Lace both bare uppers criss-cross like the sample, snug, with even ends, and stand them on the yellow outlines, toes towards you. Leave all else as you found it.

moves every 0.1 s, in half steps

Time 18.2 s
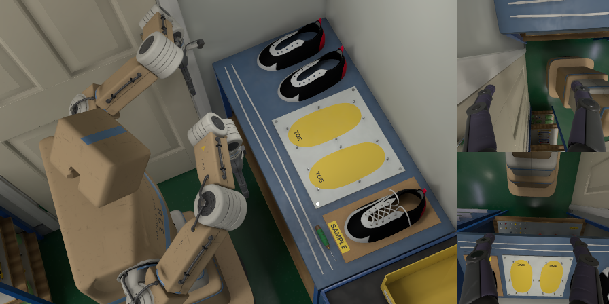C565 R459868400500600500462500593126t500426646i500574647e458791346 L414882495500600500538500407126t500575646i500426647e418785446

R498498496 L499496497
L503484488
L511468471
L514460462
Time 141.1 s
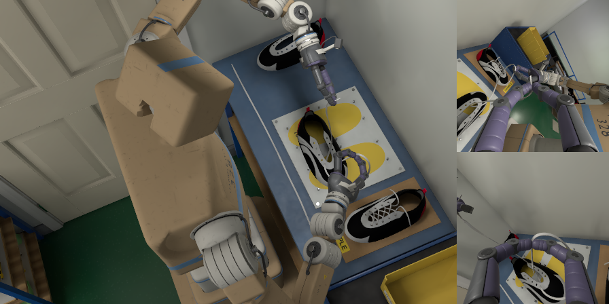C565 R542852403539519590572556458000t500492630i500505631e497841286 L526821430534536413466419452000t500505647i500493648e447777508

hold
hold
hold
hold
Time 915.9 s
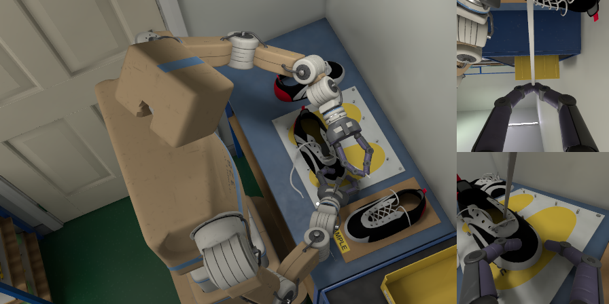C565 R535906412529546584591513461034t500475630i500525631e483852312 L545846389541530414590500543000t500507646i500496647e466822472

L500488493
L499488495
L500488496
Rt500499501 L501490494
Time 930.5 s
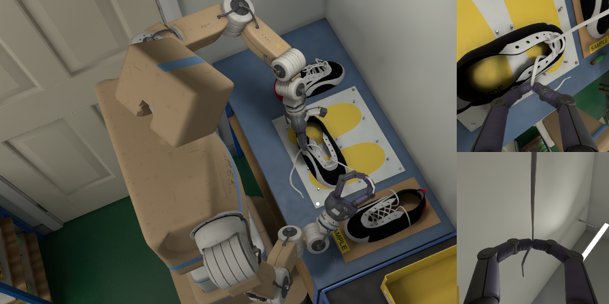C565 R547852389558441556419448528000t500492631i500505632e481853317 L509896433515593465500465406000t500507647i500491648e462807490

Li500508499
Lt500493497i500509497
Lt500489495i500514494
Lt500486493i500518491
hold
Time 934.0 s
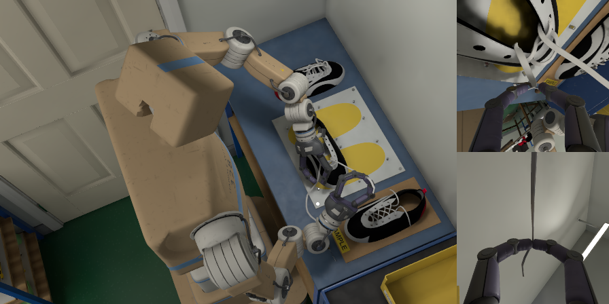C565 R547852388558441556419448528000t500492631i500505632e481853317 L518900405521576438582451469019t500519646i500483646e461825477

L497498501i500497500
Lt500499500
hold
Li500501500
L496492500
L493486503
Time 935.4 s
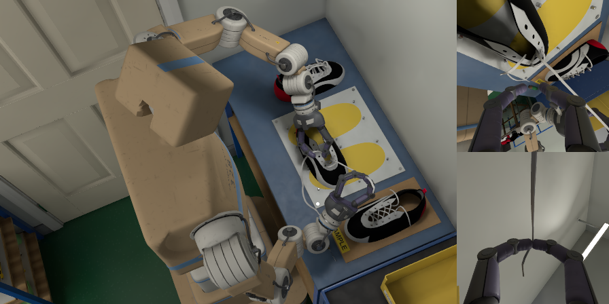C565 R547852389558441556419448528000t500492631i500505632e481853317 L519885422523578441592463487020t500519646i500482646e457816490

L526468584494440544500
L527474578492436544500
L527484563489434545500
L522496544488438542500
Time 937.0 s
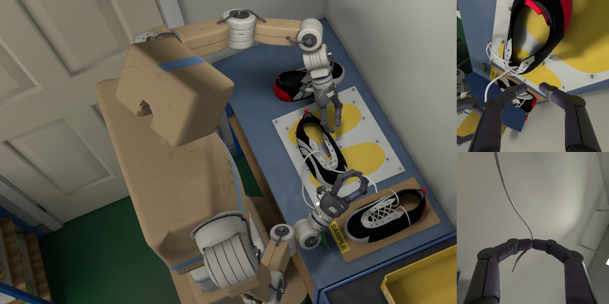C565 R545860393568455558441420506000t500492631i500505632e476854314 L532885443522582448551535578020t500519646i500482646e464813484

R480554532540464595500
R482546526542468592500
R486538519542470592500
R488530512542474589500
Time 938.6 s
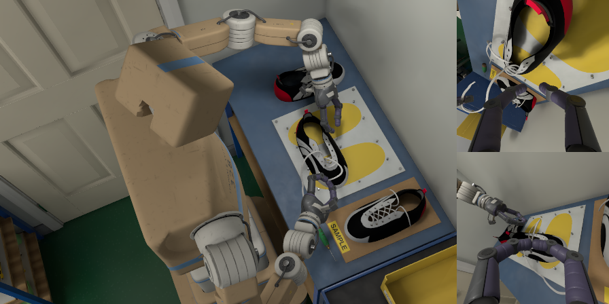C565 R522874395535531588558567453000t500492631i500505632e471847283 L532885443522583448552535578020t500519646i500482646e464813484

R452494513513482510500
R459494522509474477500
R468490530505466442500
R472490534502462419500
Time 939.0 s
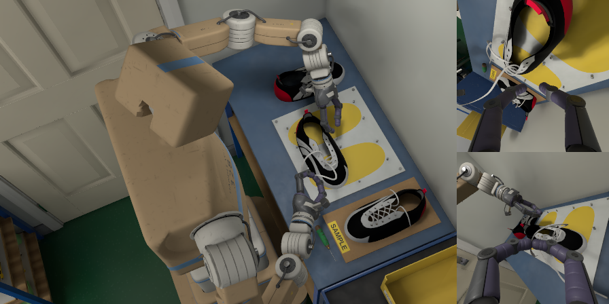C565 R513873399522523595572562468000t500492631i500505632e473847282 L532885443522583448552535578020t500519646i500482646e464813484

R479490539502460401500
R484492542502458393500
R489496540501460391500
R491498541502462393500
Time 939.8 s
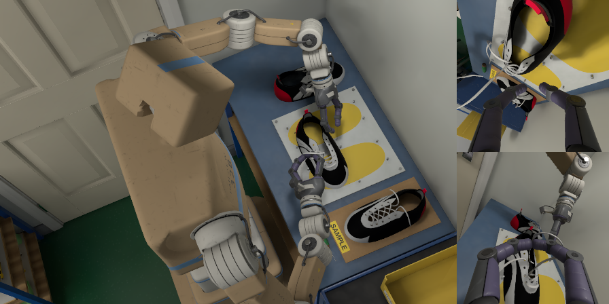C565 R508874415494512599581443512000t500492631i500505632e495846295 L532885443522583448552535578020t500519646i500482646e464813484

R490526517498496487500
R491522511
R494512506
hold
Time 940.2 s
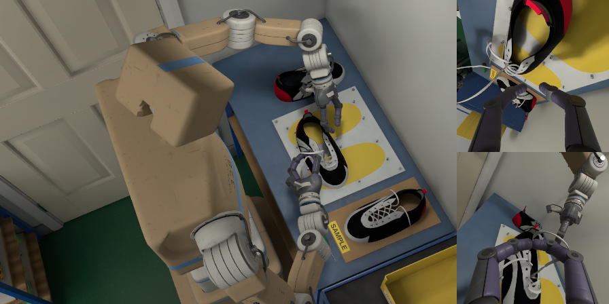C565 R507878418492513599578439514000t500492631i500505632e495847299 L532885443522583448552535578020t500519646i500482646e464813484

R498498499500500500500
R498498499
hold
hold
R507500500502500515500
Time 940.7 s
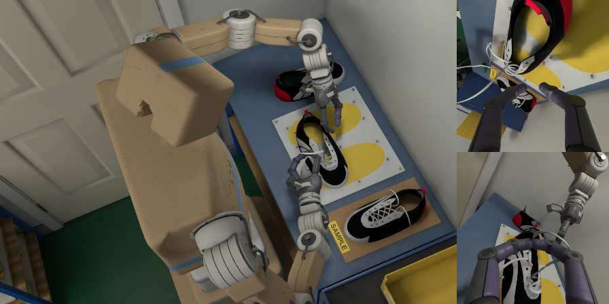C565 R507879418492513599578439514000t500492631i500505632e495847299 L532885443522583448552535578020t500519646i500482646e464813484

R515502502503502530500
R525504506506504544500
R529506506505504553500
R530508504506504555500
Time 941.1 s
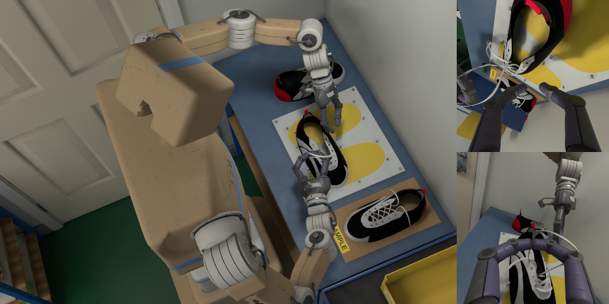C565 R513880419492506599594467510000t500492631i500505632e495848303 L532885443522583448552535578020t500519646i500482646e464813484

R530508504506506555500
R525506506506504548500
R518504504505504538500
R511502502503502523500
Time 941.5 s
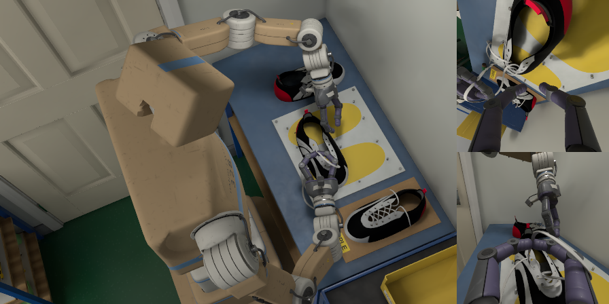C565 R518882420494499600600498506000t500492631i500505632e495848310 L532885443522583448552535578020t500519646i500482646e464813484

hold
R498496499499500502500
R498498499
R498498499500500500500
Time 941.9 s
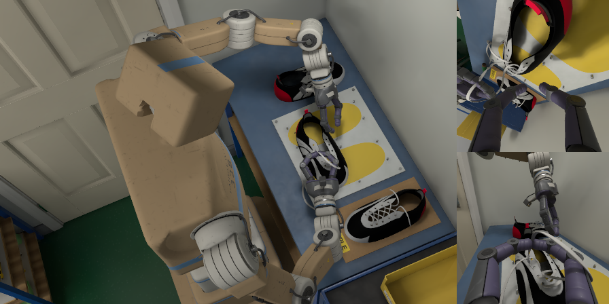C565 R518882420494499600600500506000t500492631i500505632e495848310 L532885443522583448552535578020t500519646i500482646e464813484

hold
hold
hold
R498502503509486501500
R498504508518474502500
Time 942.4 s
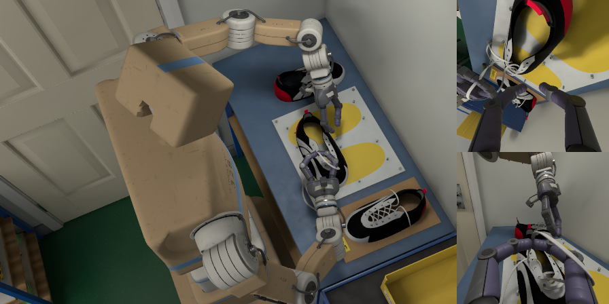C565 R518883421488495599599500513000t500492631i500505632e497848313 L531885443522583448552535578020t500519646i500482646e464813484

R503500507515480502500
hold
R497496498500498500500
hold
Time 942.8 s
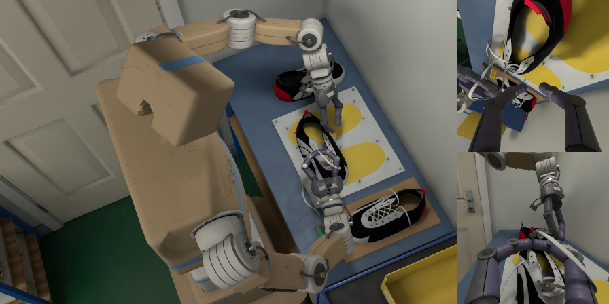C565 R518883421481490598598500519000t500492631i500505632e503844321 L532885443522582448552535578020t500519646i500482646e464814484

hold
hold
R502498501
R503498502
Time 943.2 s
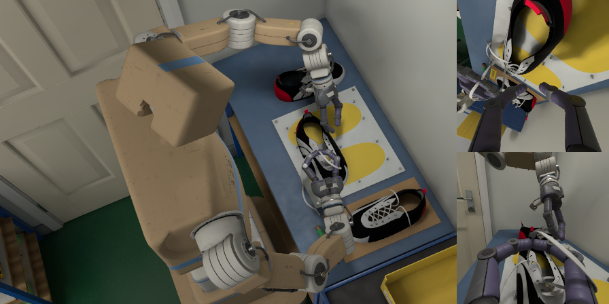C565 R518883422481491598598500519000t500492631i500505632e503844322 L532885443522583448552535578020t500519646i500482646e464813484

R503498502
R502500501
hold
hold
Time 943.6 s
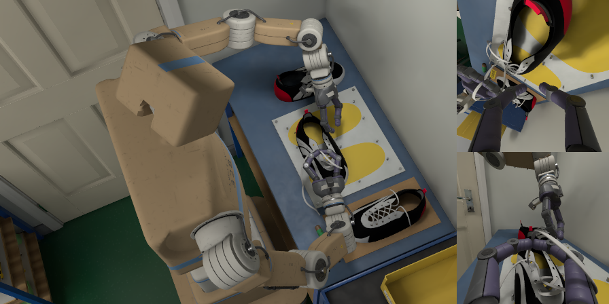C565 R519883422481491598598500519000t500492631i500505632e504843324 L532885443522583448552535578020t500519646i500482646e464813484

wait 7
R498498499
R499502502
R500506504
R501508505
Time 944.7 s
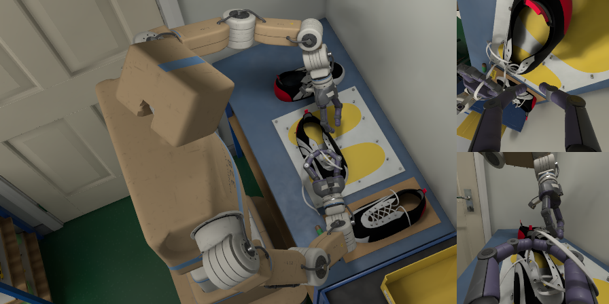C565 R519885423481491598598500519000t500492631i500505632e504843326 L532885443522583448552535578020t500519646i500482646e464813484

R502508504
R502506501
R501504498
hold
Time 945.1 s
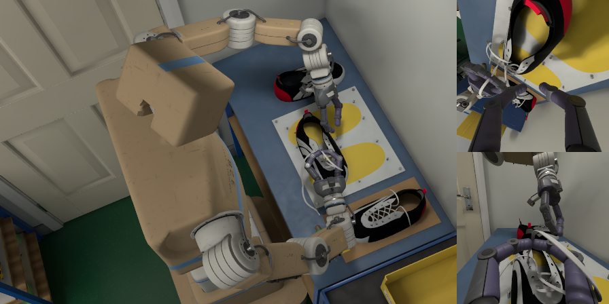C565 R520887423481490598598500519000t500492631i500505632e504841332 L532885443522582448552535578020t500519646i500482646e464813484

hold
hold
hold
R491500492500500496500
R486506489500500493500
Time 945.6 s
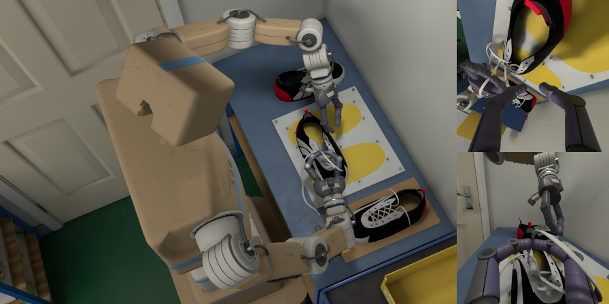C565 R520887423481491598598498519000t500492631i500505632e504841332 L532885443522582448552535578020t500519646i500482646e464813484

R485512491501502487500
R486514496502502478500
R489512503500502469500
R492510505499504464500
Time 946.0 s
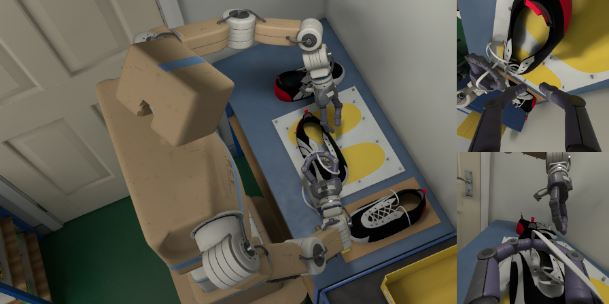C565 R518891423481493598597485518000t500492631i500505632e503842331 L532885443522582448552535578020t500519646i500482646e464813484

R493510503501504461500
R495508501501504461500
R493508503500504462500
R495510501501504461500
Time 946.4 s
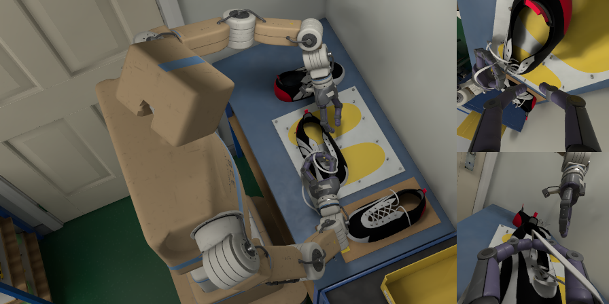C565 R517894424483499599588456515000t500492631i500505632e502844328 L532885443522582448552535578020t500519646i500482646e464813484

R496512500500506458500
R498514499500506458500
R499512497501504463500
R499506497501502475500
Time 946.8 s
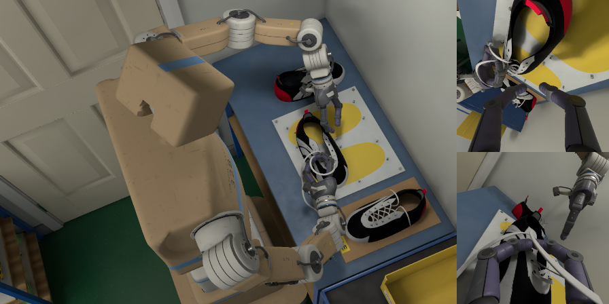C565 R517897424486503599575435513000t500492631i500505632e501845327 L532885443522583448552535578020t500519646i500482646e464813484

R499502497499502486500
hold
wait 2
R498496499
hold
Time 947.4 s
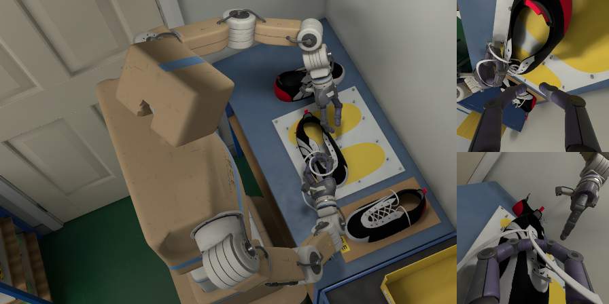C565 R517898424487504599571430512000t500492631i500505632e501845326 L532885443522582448552535578020t500519646i500482646e464813484

L495496497502506497500
L493496493507518493500
L487496490511528486500
L485494486517536480500
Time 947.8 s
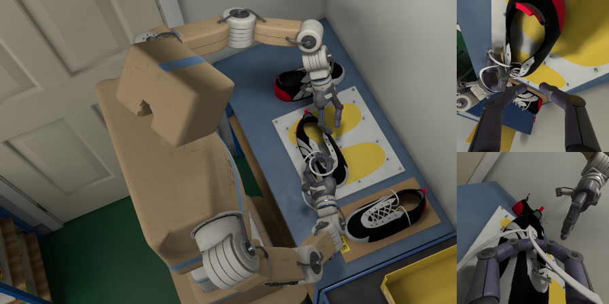C565 R517898424487504599571430512000t500492631i500505632e501845326 L530885442521584450564527572020t500519646i500482646e464813484

L481494486519542476500
L480492483523548474500
L479492480525554471500
L478490479526556469500
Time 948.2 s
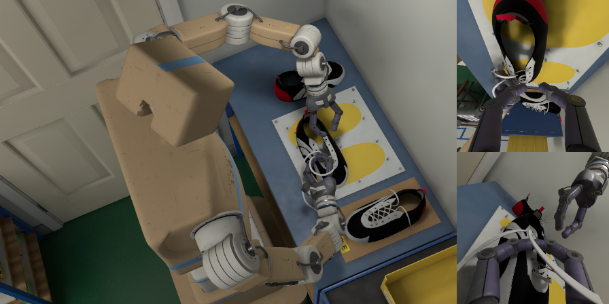C565 R517898424487504599571430512000t500492631i500505632e501845326 L527885439521587455586505551020t500519646i500482646e462812487

L476490478527560467500
L474492477528562466500
L475494480528564466500
L476494481529564468500
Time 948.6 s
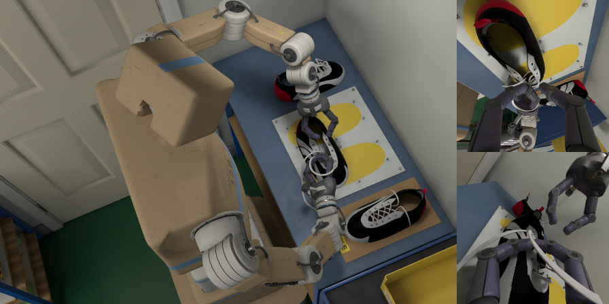C565 R517898424487504599571430512000t500492631i500505632e501845326 L522884435525589463596474502020t500519646i500482646e461811490

L475494483529566468500
L477496484528564470500
L479498485527562472500
L482498487527558475500
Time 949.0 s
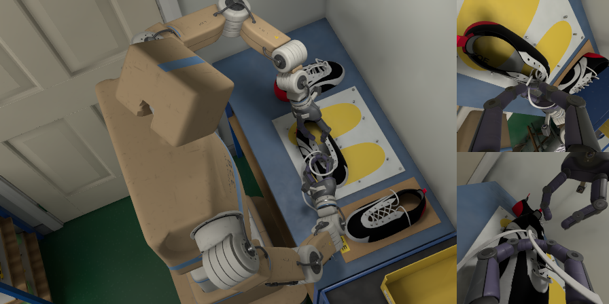C565 R517898424487504599571430512000t500492631i500505632e501845326 L518883432529590469579459454020t500519646i500482646e460809492

L486500492525556478500
L489502495522550483500
L493504500521546489500
L495506504520538494500
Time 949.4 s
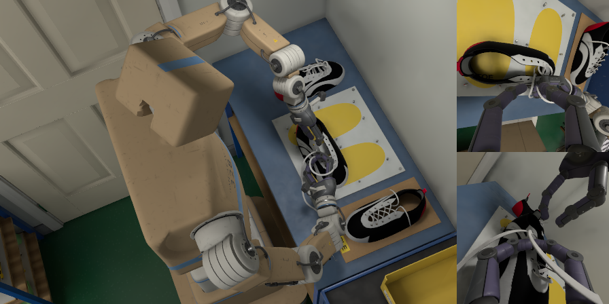C565 R517898424487504599571430512000t500492631i500505632e501845326 L516885432529592473553461425020t500519646i500482646e462807491

L502510513514532499500
L508516521509526505500
L514520527503520511500
L516520528498516511500
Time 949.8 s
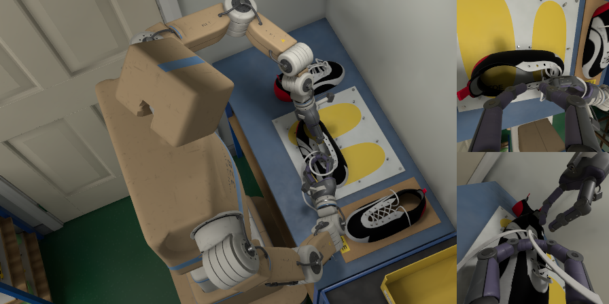C565 R517898424487504599571430512000t500492631i500505632e501845326 L518889436520594473540467414020t500519646i500482646e465805489

L511512523496510507500
L503504511496504502500
hold
hold
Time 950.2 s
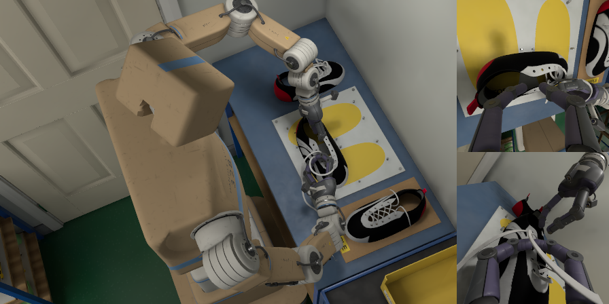C565 R517898424487504599571430512000t500492631i500505632e501845326 L519890439517594470538466414020t500519646i500482646e465804488

hold
hold
hold
L499510497
L499524497496500500500
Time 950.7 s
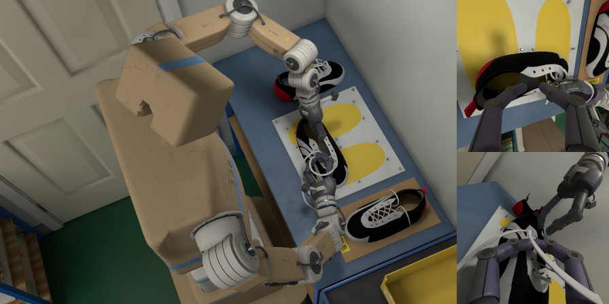C565 R517898424487504599571430512000t500492631i500505632e501845326 L519892438517594470538466414020t500519646i500482646e465805488

L498534496494500499500
L499536497492498498500
L500532496492498498500
L501526491492500498500
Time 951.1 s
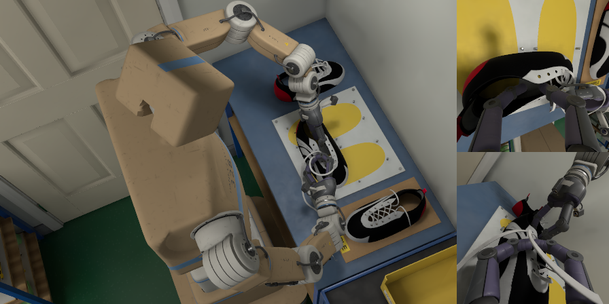C565 R517898424487504599571430512000t500492631i500505632e501845326 L520899438518592465538461416020t500519646i500482646e464810487

L503520488490500496500
L505516484487500494500
L506510483487500494500
L507506481486500496500
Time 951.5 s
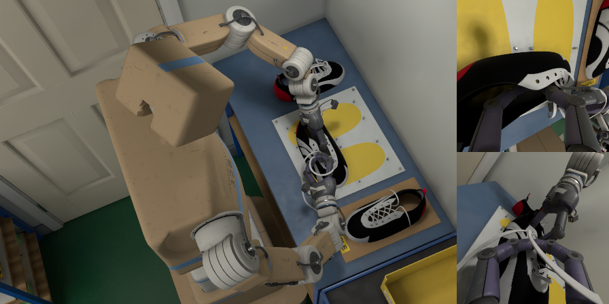C565 R517898424487504599571430512000t500492631i500505632e501845326 L521903434521588457537453420020t500519646i500482646e463814486

L508502479486500496500
L508502479487498494500
L505502480490498496500
L507502481492500498500
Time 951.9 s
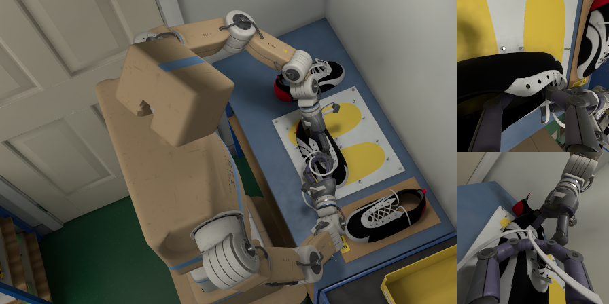C565 R517898424487504599571430512000t500492631i500505632e501845326 L523903430523584450536445425020t500519646i500482646e462816484

L506502483
L506504483
L503502483
L502502485
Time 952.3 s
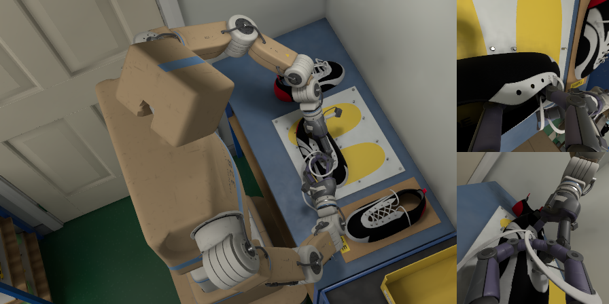C565 R517898424487504599571430512000t500492631i500505632e501845326 L524905427523583449536444425019t500518646i500482646e464818481

L500500488498500503500
L499500490495500509500
L499498495494500510500
L498496496495500511500t500501500
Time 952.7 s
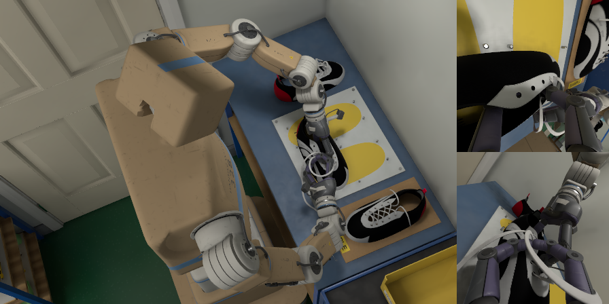C565 R517898424487504599571430512000t500492631i500505632e500845326 L525905426518582446539443427019t500518646i500482646e466818478

hold
L498496499
L497496501500500500500
Lt500496500i500504500
hold
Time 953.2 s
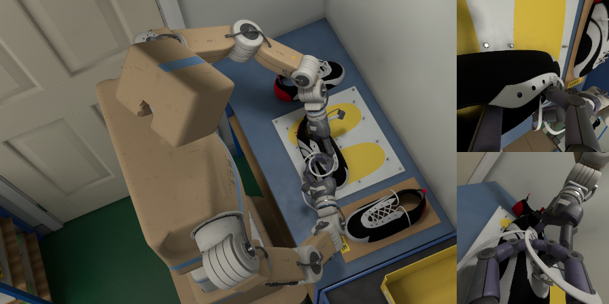C565 R517898424487504599571430512000t500492631i500505632e501845326 L525905426516582445540444428020t500519646i500482646e467817476

Lt500495500i500504500
Lt500495500i500504500
Lt500495500i500504500
Lt500495500i500504500
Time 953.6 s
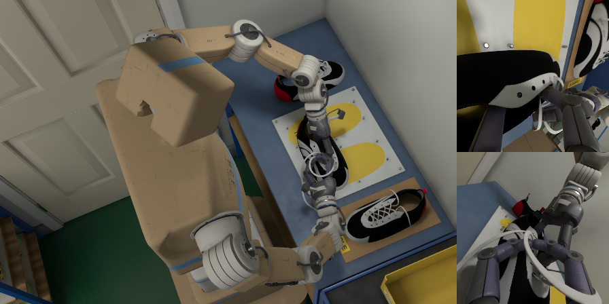C565 R517898424487504599571430512000t500492631i500505632e501845326 L525905426516582445540444428007t500511646i500488646e467817476

Lt500495500i500504500
Lt500495500i500504500
Lt500495500i500504500
Lt500495500i500504500
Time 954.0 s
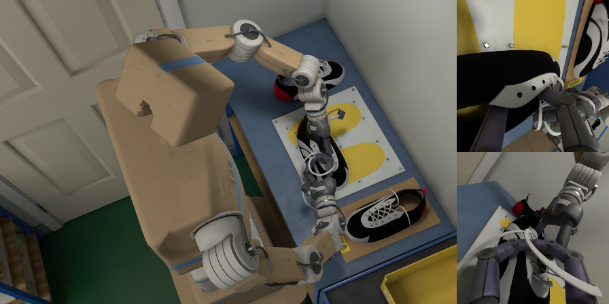C565 R517898424487504599571430512000t500492631i500505632e501845326 L525905426516582445540444428000t500505647i500491647e467817476

Lt500495500i500505500
Li500506500
Lt500496499i500507499
Li500505498
Lt500490496i500513494
Lt500484492i500522488
Lt500478487i500531481
Lt500478487i500532480
hold
Lt500503500i500503499
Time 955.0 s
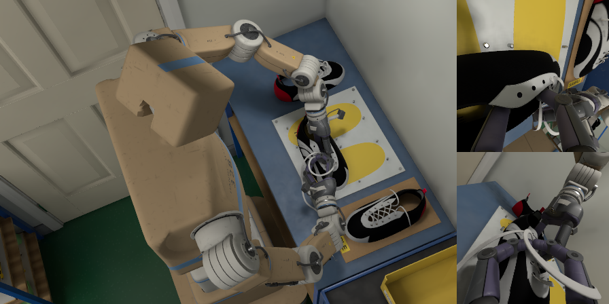C565 R517898424487504599571430512000t500492631i500505632e501845326 L525905426516582445540444428000t500503647i500492648e467817476

Lt500503499i500502499
Lt500496497i500509496
Lt500486494i500518491
Lt500479490i500527485
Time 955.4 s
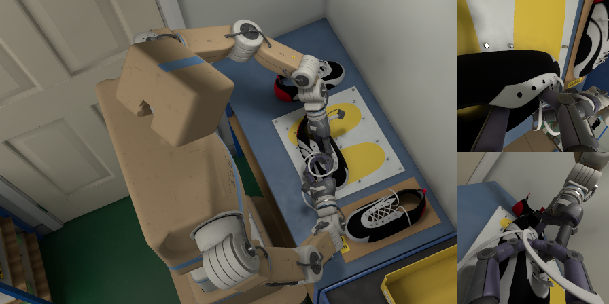C565 R517898424487504599571430512000t500492631i500505632e501845326 L525905426516582445540444428000t500505646i500493648e467817476

Lt500477488i500531481
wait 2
Lt500499498i500508497
Lt500502499i500505498
Lt500503499i500502498
Lt500489495i500514493
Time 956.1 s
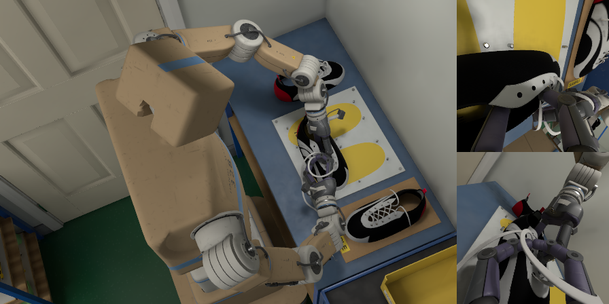C565 R517898424487504599571430512000t500492631i500505632e501845326 L525905426516582445540444428000t500507646i500493647e467817476

Lt500480491i500524486
Lt500477488i500529482
Lt500479489i500530482
Lt500479489
L498498499
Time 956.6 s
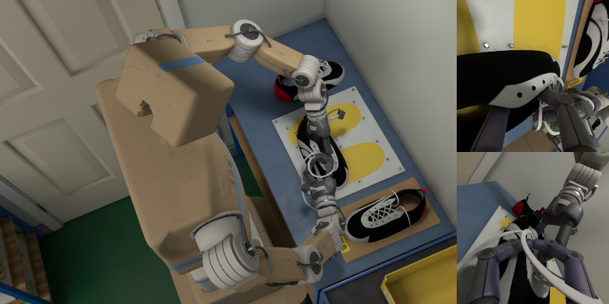C565 R517898424487504599571430512000t500492631i500505632e501845326 L525905426516582445540444428000t500503646i500493647e467817476

L498500499t500491494i500520490
L498500499t500499498i500510496
L498498499t500502499i500504498
Lt500500499i500505498
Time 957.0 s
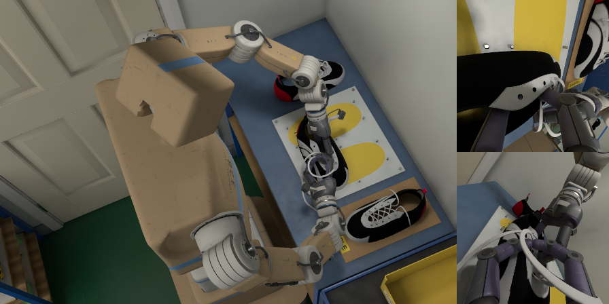C565 R517898424487504599571430512000t500492631i500505632e501845326 L525905426516582445540444428000t500507646i500493647e467817476

Lt500489496i500512494
Lt500482492i500522488
Lt500477488i500529482
Lt500479489
Li500530482
hold
Lt500490493i500521489
Lt500497497i500511495
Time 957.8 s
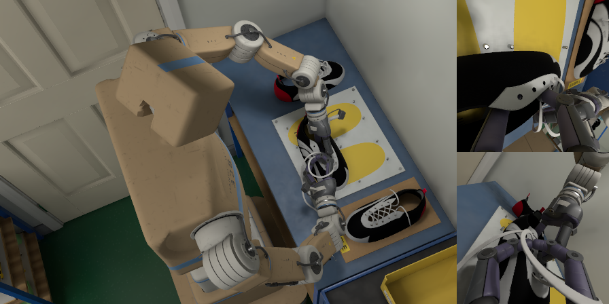C565 R517898424487504599571430512000t500492631i500505632e501845326 L525905426516582445540444428000t500504645i500493647e467817476

Lt500501499i500505498
Lt500500499
Lt500489496i500513494
Lt500481492i500523487
R497494498 Lt500478489i500529482
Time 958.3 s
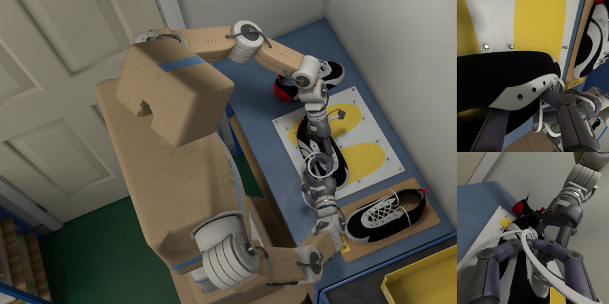C565 R517898424487504599571430512000t500492631i500505632e501845326 L525905426516582445540444428000t500504646i500493647e467817476

R495492497 Lt500479489
R495492497 Li500530482
hold
Lt500491494i500520490
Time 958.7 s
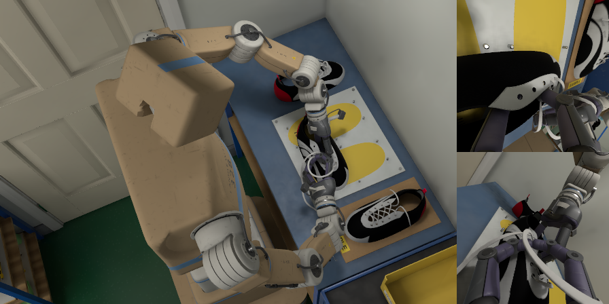C565 R517897424487505599571430512000t500492631i500505632e501845324 L525905426516582445540444428000t500503646i500493647e467817476

Lt500497497i500511495
Lt500502499i500504498
Lt500500499i500505498
Lt500494498i500507497
Lt500485494i500517491
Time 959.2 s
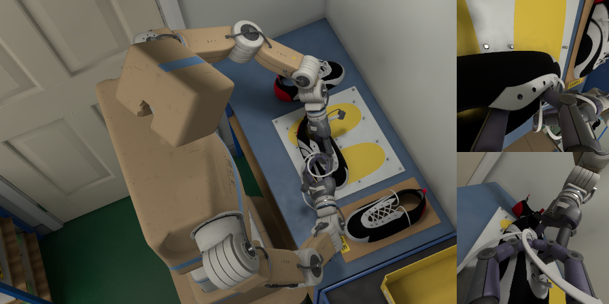C565 R517897424487504599571430512000t500492631i500505632e501845325 L525905426516582445540444428000t500505645i500493647e467817476

Lt500479490i500527484
Lt500478489i500530482
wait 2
R496494500 Lt500490493i500522488
Lt500496496i500514493
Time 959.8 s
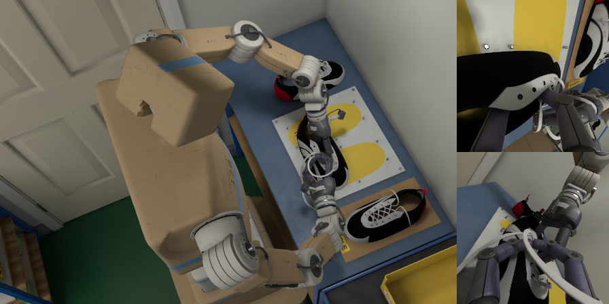C565 R517897424487504599571430512000t500492631i500505632e501845324 L525905426516582445540444428000t500503646i500492647e467817476

Lt500500498i500507497
R497496498 Lt500500499i500505498
Lt500494498i500506497
Lt500486494i500517491
